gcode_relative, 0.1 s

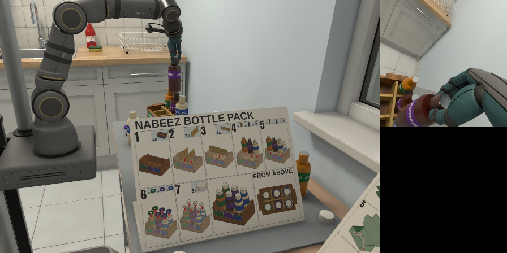R 495 166 311, 0 0 -100, 50 87 0, 19, tips 13 22 105, 18 54 105, 4 52 105. Base. Camera 219 -988 540, 26 88 -39, 96 -28 2

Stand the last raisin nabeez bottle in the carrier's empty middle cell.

G91 G1 X-7.0 Y7.2 Z-11.4 A-0.2 B-0.3 C1.3 S3.9
